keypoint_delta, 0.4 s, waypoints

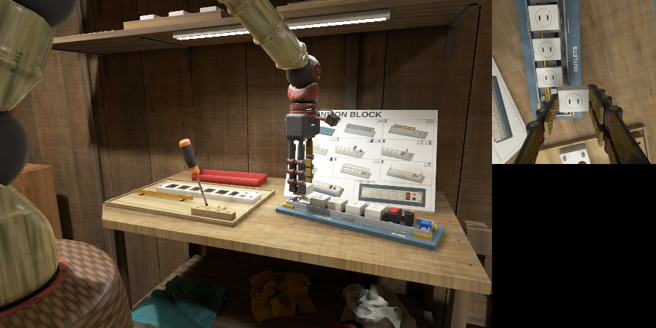R 143 234 836, 1 100 1, -62 1 -78, 45. Base. Camera 1130, 0 21 98, 100 2 0

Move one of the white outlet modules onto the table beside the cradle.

R485540438494500492505500506 B500500500
